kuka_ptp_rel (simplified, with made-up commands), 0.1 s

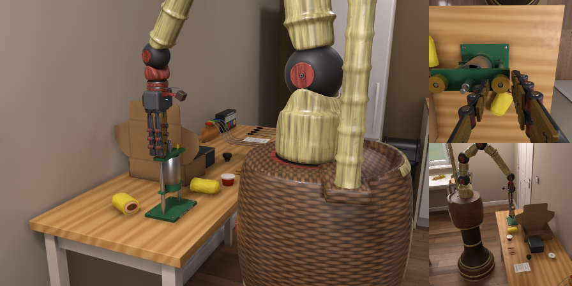R joints 27 9 37 100 0 34 -16, 472 -227 1093, 0 0 -100, 20 98 0, 36. Torso joints 416. Base. Camera 83 917 1432, 18 -95 -26, -98 -19 -1

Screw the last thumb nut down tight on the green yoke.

PTP_REL {A1 -0.05, A2 -0.04, A3 0.03, A4 0.03, A5 -0.22, A6 -0.01, A7 -12.62}
